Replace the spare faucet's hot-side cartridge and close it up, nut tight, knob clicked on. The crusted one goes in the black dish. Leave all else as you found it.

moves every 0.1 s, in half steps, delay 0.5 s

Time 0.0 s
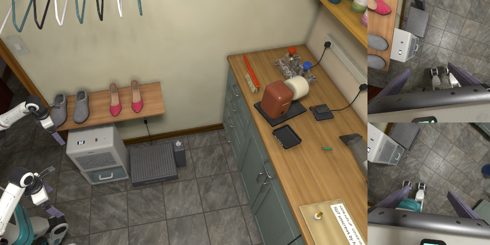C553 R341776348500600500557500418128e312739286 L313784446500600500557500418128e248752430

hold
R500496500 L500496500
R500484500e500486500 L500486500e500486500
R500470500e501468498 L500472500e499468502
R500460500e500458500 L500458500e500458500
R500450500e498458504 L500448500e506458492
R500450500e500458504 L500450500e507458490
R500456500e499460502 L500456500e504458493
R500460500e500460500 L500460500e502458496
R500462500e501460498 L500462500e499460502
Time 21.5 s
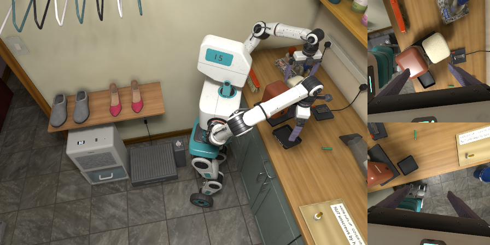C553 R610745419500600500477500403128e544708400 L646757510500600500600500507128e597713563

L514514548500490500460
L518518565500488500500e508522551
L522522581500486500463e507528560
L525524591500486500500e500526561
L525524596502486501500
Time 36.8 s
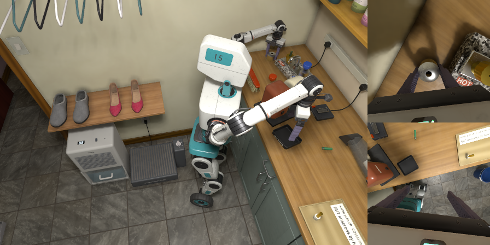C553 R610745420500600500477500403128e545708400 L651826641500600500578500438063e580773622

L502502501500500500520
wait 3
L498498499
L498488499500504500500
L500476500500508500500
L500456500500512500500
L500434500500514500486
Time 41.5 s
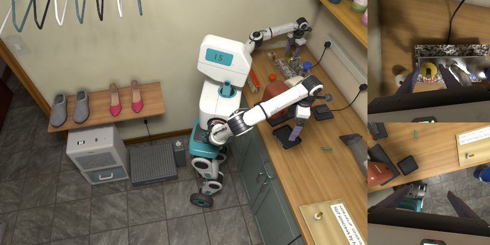C553 R611745420500600500477500403128e545708400 L677810620500600500545500411069e605757605

L500500500498406499500
L501500498498394499500
L501500498498394499500
L501500498498394499500
L501500498500394500500
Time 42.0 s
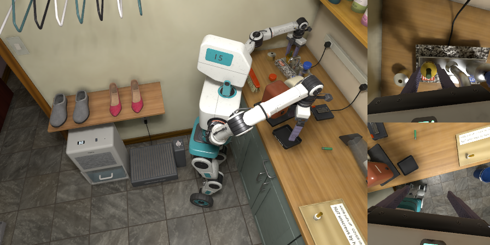C553 R611745420500600500477500403128e545708400 L677810620500600501555500417050e605757605

L501500498500392500500e496492498
L501500498500392500500
L501500498500394500500
L501500498500394500500
L501500498500394500500
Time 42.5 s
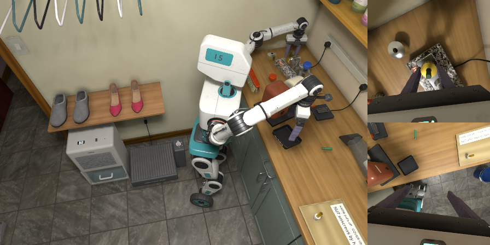C553 R611745420500600500477500403128e545708400 L677810620500600500600500502050e605757605

L501500498500392500500
L501500498500392500500
L501500498500394500500
L501500498500394500500
L501500498502392501500e499494497
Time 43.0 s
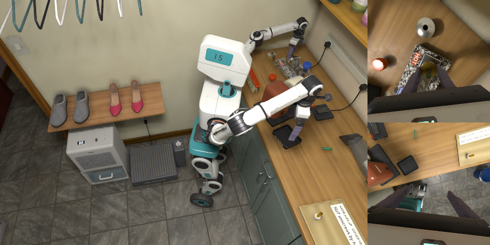C553 R610745420500600500477500403128e545708400 L677809620500600500550500587050e605756604

L500500500502392501500
L500500500502394501500
L500500500502394501500
L500500500502392501500
L500500500500392500500e501490498
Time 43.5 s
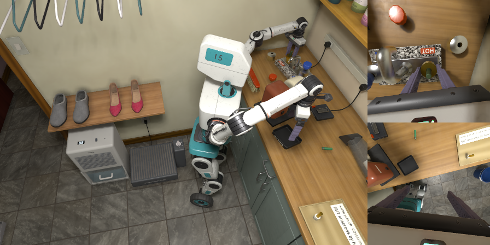C553 R610745420500600500477500403128e545708400 L677809620500600500451500587050e605757605

L500500500499394502500
L500500500499394502500
L500500500499392502500
L500500500499392502500
L500500500499394502500
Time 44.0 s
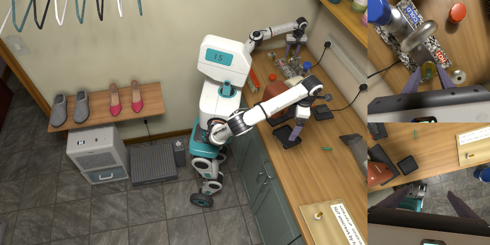C553 R610745420500600500477500403128e545708400 L677809620500600500400500503050e604756605

L500500500499394502500
L500500500499410502500
L500500500499452502500
L500500500499486502500
hold
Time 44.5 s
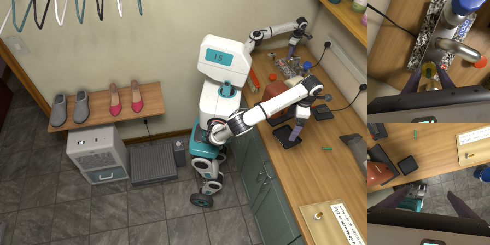C553 R610745420500600500477500403128e545708400 L677809620500600500445500416050e604755604

hold
L500500500499504502516
L500500500499516502500
L500500500499552502500
L500500500499588502500
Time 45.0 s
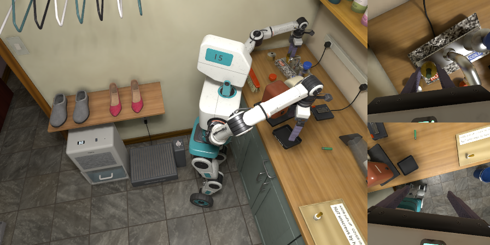C553 R610745420500600500477500403128e545708400 L677809620500600500495500400050e604755604

L498502499499604502500
L498502499500604500500e499496502
L500500500500604500500
L500498500500606500500
L500500500500606500500
L499502502500604500500
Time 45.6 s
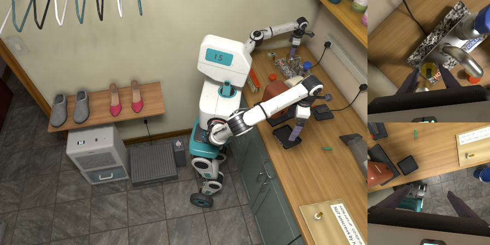C553 R611745420500600500477500403128e545708400 L677809620500600500459500409066e605755604

L499500502500604500500
L500500500500606500500
L500500500500606500500
L500500500500604500500
L500500500500604500500
